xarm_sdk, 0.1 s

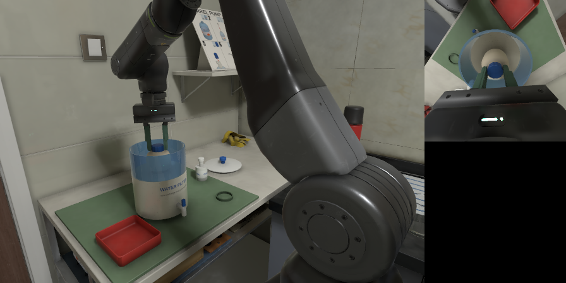R 599 19 211, 0 0 -100, 44 90 0, 35. Camera -67 288 439, 78 -54 -30, -57 -82 -1
arm.set_servo_cartesian([598.7, 19.0, 210.5, -180.0, -0.3, 153.9])
arm.set_gripper_position(267)

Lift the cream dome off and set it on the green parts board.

arm.set_servo_cartesian([598.8, 19.3, 219.7, -180.0, -0.3, 153.7])
arm.set_gripper_position(191)
